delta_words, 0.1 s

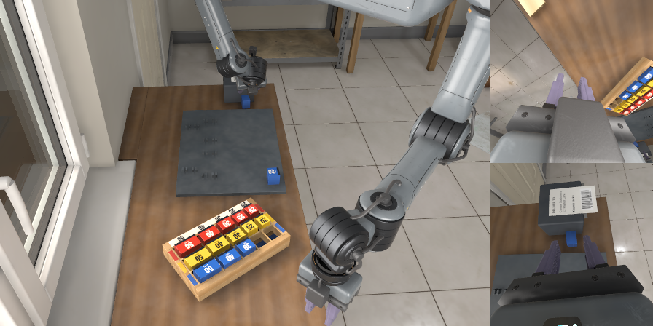R 22 843 1345, -8 72 69, 98 -5 17, 45. L 149 742 439, 0 100 0, -78 0 63, 30. Base. Camera 946, 1 66 75, 100 -1 0

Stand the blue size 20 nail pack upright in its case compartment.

R up 3 away 3 tipnear 2 ccw 10 tipright 9 close 3 L right 0 tipaway 0 B500500500
